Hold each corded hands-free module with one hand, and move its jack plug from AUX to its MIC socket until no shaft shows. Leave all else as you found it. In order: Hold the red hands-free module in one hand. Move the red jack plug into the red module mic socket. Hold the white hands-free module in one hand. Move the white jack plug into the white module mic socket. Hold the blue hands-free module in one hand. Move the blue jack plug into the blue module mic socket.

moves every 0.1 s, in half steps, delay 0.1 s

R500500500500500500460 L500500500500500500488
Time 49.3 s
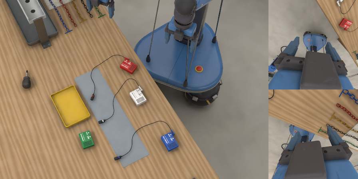C560 R459851556500600500409500541094e506800620 L541826491500600500409500541094e586792552

R503500497498502499460 L498502501
R507498494495506497460 L494504502
R512498491490510494500 L486508502500502500500
R519500485483516490460 L478514502
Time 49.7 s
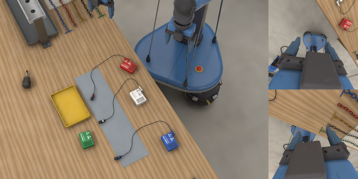C560 R460851555502600496411504545073e506800621 L540828491500600500409500542082e586792552

R526500481480520487460 L470520504500502500500
R527498478480520487462 L464524505500504500500
R525498479478520487500 L460528504500504500500
R525498479478522485500 L457530503500504500500
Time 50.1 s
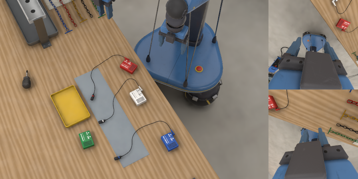C560 R465851550509598481418518555028e508800624 L533832492500600500410500543082e583791552

R525498479478522485500 L455530503
R525496477478522485500 L458530505499504502500
R525496477476524486500 L458532505499506502500
R525496479476524486500 L456530505500504500500
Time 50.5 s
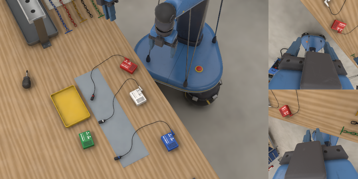C560 R471851545515592463432537563020e512800629 L523839493500600500411500546082e579789551

R525496479476522486500 L456530505500504500500
R523496477476522486500 L455530503
R523496477478522485500 L458530505500504500500
R524496479478522485500 L458530505500506500500
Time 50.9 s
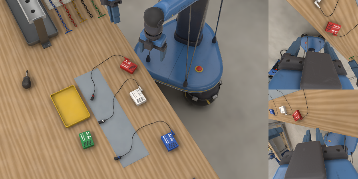C560 R477850540516580442451557566020e518799636 L512847494501600500413501549082e571784548

R524496479476522486500 L455530503
R524494479476524486500 L455530503501504502500
R522494480478524485500 L455530503
R522494480478522485500 L457530503498504501500
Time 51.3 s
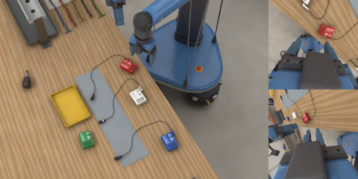C560 R482849535512567427469573561020e522798642 L502855495500600501415500552082e562777544

R515496486483516490500 L468520504498504501500
L486508502
hold
hold
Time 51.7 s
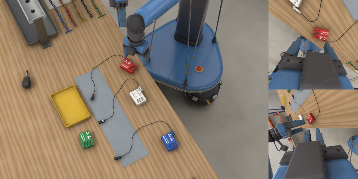C560 R483849533509561421477578558020e522798644 L498857495500600500416501553082e557773542

hold
hold
hold
R500498500
Re501508502 L500498500e505512503
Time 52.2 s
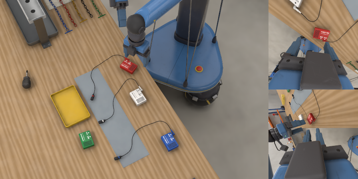C560 R483848533509561421477578558020e523798644 L498857495500600500415500553082e558773542

Re501514502 Le505522505
Re503518503 Le507528504
Re503520503 Le505530505
R500498500e503526503 Le507534504
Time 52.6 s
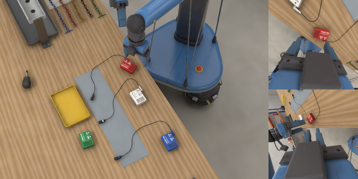C560 R483848533509561421477578558020e523800645 L498857495500600500415500553082e559777543

Re503530503 L501498502e507538504
Re503532503 Le505540505
Re502536501 Le505542503
Re501538502 Le502542501
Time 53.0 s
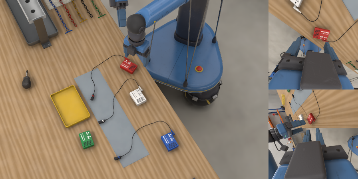C560 R483848533509561421477578558020e523809645 L498857495500600500415500553082e561788545

Re501538502 Le502542501
Re500538500 Le502540499
Re499540498 Le500538500
Re499540498 Le499538498
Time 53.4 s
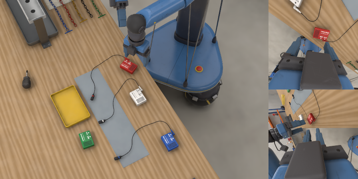C560 R484848533509561421477578558020e523817645 L498857495500600500415500553082e561797545

Re497540497 Le498538499
Re497540497 Le497536497
Re497540495 Le497534497
Re497540495 L500500500e497534497
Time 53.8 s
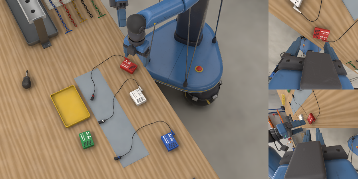C560 R484848533509561421477578558020e523826644 L498857495500600500415500553082e561805545

Re496540493 Le497534497
Re496540493 Le495534495
R499500498e494542491 Le495532495
Re494536493 L500500500e495526495
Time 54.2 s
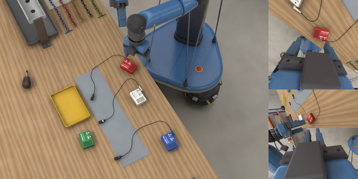C560 R483848533509561421477578558020e521835643 L498857495500600500415500553082e560813544

Re497524495 Le497518497
Re499516496 Le497512497
R501502502
L500502500
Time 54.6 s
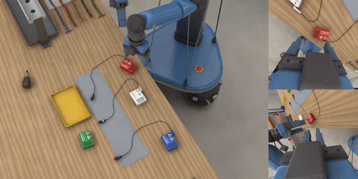C560 R483848533509561421477578558020e521839642 L498857495500600500415500553082e560816544

hold
hold
hold
R510498489490510494500 L482514503
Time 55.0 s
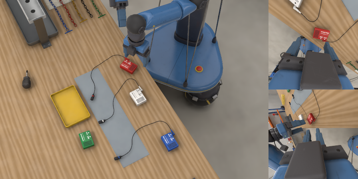C560 R483848533509561421477578558020e521839642 L498857495500600500415500553082e559816544

R520496480480518489500 L466526505502502501500
R522496482478520487500 L466524505501504502500
R519496485479520489500 L472518503
R515496488483514492500 L480512503500502500500
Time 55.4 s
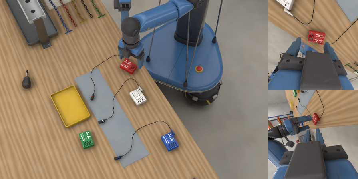C560 R487848529501548412492588547020e522837650 L491863496500600500416500555082e555812543

R511496493490508494500 L488506501
R505498497495504497500
hold
L500500500
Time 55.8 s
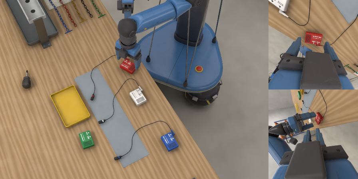C560 R489847528499543410496590543020e522836652 L490863496500600501417500555082e554811543

hold
L500502500
L500510500
L500522500
L501534502
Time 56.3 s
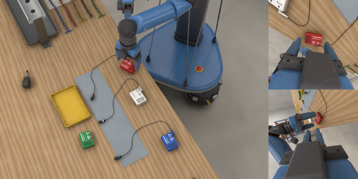C560 R489847528499543410496590543020e522836652 L490866496500600501417500555082e554811543

L501538502
L500530500498502501500
L500518500
L501508502500500500500
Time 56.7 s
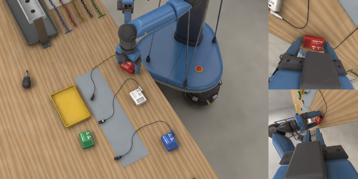C560 R489847528499543410496590543020e522836652 L490872496500600500417500556082e555811543

hold
hold
L500498500500500500460
L500500500500500500460
L500500500500500500460
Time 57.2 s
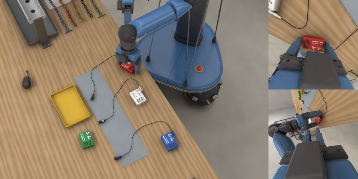C560 R489847528499543410496590543020e522836652 L490873496500600500417500556074e554811543

L500500500500500500460
L500498500500500500490
L500498500500500500490
L500498500500500500490
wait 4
R499502496 L500490500
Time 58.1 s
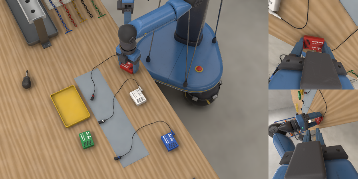C560 R489847528499543410496590543020e522836652 L490873496500600500417500556064e554811543

R500504492 L501480502502498499500
R501506487 L503476503506492498500
R502508483 L506474507512484497500
R500510477501500498500 L508478508518476497500
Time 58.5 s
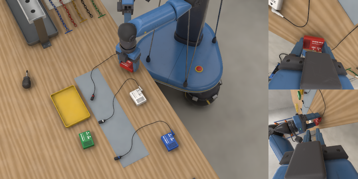C560 R489848526499543410496590543020e521837651 L490869497501600502416499554064e554811543

R499514473 L511484510522472496500
R501514471 L511486510524470496500
R501514471 L509486512526470495500
R501512473 L509486512526470495500
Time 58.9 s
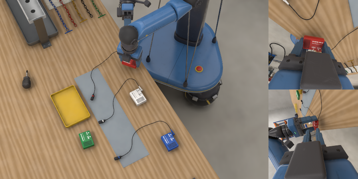C560 R489852519500544410497590544020e518839645 L492865499501598520405495532064e554806537

R502512475 L509486512523470494500
R501510481 L509486510521470494500
R500506485 L509488510522472496500
R499504490 L506490509518480497500
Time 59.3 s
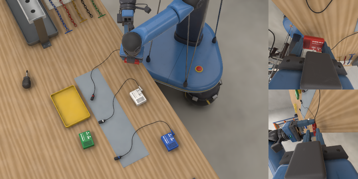C560 R489854515500544410497590544020e516839642 L494863501499594535401495511064e554804534

R500504494 L503492505512486497500
hold
R500498500
R500498500 L500498500
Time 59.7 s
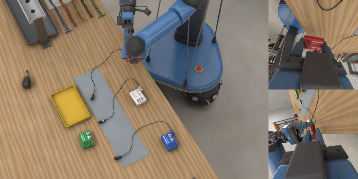C560 R489855513500544410497590544020e515840640 L495861503497590544400497499064e555803532

hold
hold
R501502496
R499504490
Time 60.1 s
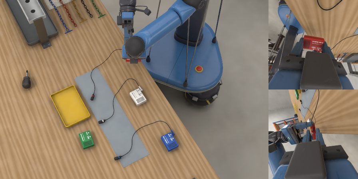C560 R489855513500544410497590544020e515840640 L495861502497590544400497499064e555802532

R500508484
R501512479
R501510479498500501500
R500506485
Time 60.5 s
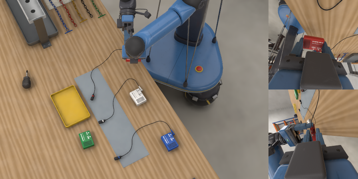C560 R489857509500544410497590544020e514840638 L495861503497590544400497499064e555803532

hold
hold
R501498502500500500479
R500500500
hold
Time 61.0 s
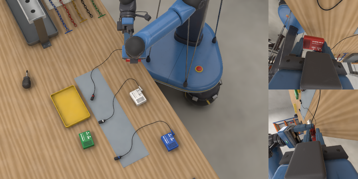C560 R489857508500543410497590543020e514840636 L495861503497590544400497499064e555803532

hold
hold
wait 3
R499498504
R500496508
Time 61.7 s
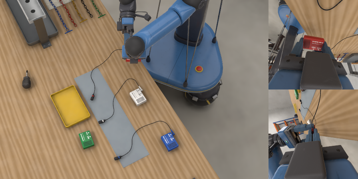C560 R489857507500543410497590543007e514840636 L495861503497590544400497499064e555803532

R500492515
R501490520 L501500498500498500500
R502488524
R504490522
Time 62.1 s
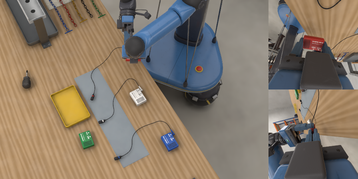C560 R489856511500543410497590543007e515840639 L495861503496590544400497499064e555803532

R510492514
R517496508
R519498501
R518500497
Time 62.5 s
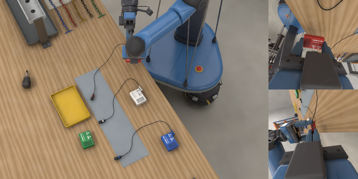C560 R491855513500543410497590543007e515839641 L495861503496590544400497499064e555803532

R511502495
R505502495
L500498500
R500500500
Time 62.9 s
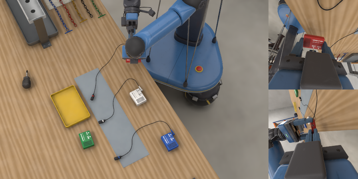C560 R493855512500543410497590543007e515839641 L495861503496590544400497499064e555802532

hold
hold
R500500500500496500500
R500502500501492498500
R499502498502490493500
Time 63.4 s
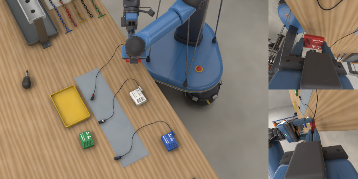C560 R493856512502543410496590543007e515839641 L495861503496590544400497499064e555802532

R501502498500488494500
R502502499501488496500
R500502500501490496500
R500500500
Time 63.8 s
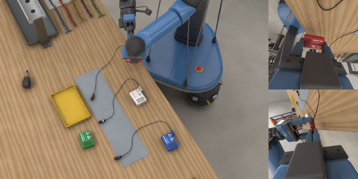C560 R493856512512544411496590544007e515840638 L495861503496590544400497499064e555802532

R500500500500498500500
hold
hold
R501500498
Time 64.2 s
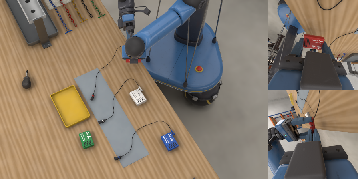C560 R493856511513544411496590544007e515840638 L495861503496590544400497499064e555802532

R500502494
R500502492
R502504491
R502504493
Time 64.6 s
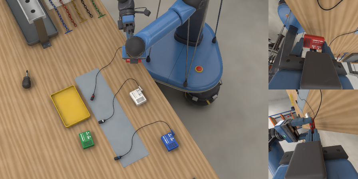C560 R493857510513544411496590544007e514840636 L495861503496590544400497499064e555802532

R500502494
hold
hold
hold
R500504494
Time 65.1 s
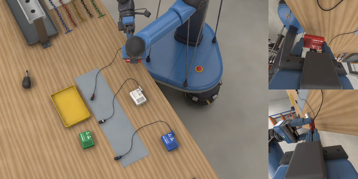C560 R493857509513544411496590544007e514840636 L495861502496590544400497499064e555802532

R501506487
R500508485
R500508485
R500508484
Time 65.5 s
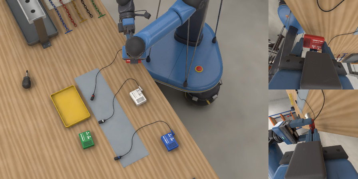C560 R493858507513544411496590543007e513840634 L495861502496590543400497498064e555803531

R499508482
hold
R499506490
hold
hold
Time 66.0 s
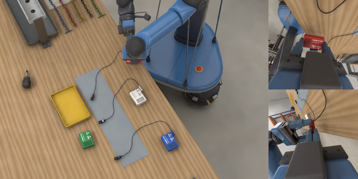C560 R493859506513543411496590543007e513840633 L495862501496591542400497498064e555803531

R501500502
R501496510502500499510
R500496506500500500508
hold
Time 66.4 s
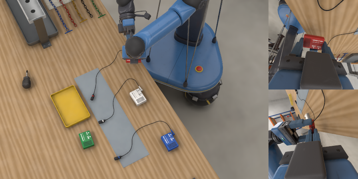C560 R493858507513544411496590544007e513840634 L495861503497590544400497498064e555803532

hold
hold
hold
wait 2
R501502502501506502500
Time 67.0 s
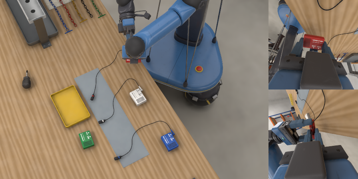C560 R493858507513544411496590543014e513840634 L495861503496590544400497499064e555802532

R501502502500514506500
R501500502500516506500
R498496501500514506500
R498496501499508504500
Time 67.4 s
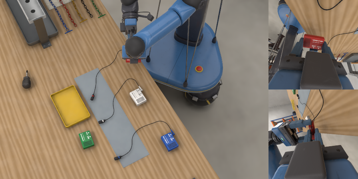C560 R493859507503544410497590544015e513840636 L495861503496590544400497499064e555802532

hold
hold
R500500500500500500485
hold
hold
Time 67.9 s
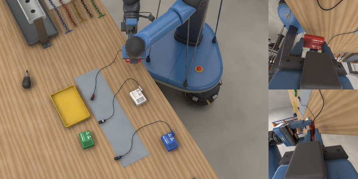C560 R493858507500544410496590544015e513840637 L495861503496590544400497499064e555802532

hold
hold
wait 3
R501502496
R502504491
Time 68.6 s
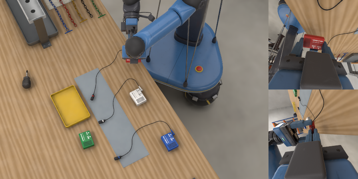C560 R493858507500544410496590544007e513840637 L495861503496590544400497499064e555802532

R501506487
R500506485
R499506488
hold
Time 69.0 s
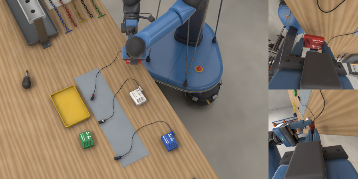C560 R493859506500543410496590543007e513840636 L495862501496590543400497498064e555803531

hold
R500500500
R500496508501500502513
L500496506
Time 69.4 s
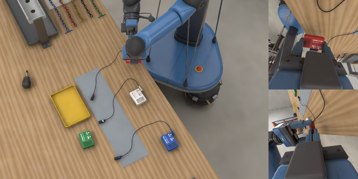C560 R493859507500544410496590544007e513840636 L495861502496590543400497499064e555803532

R501498502500500500500
hold
hold
hold
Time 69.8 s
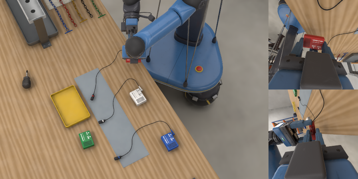C560 R493858507500544410496590544020e513840637 L495861503496590544400497499064e555802532

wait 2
R501494510
R500488523
R500478546 L500500500496504501500
R499466566 L498502499492508502500
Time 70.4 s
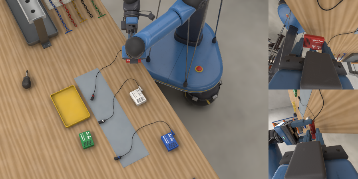C560 R493857511500544410496590544020e515839642 L495861502496590544400497499064e555803532

R500460581 L497506497488516503500
R498460581 L495508495483522505500
R498468565 L494510491478526504500
R501478543 L493510489476530504500
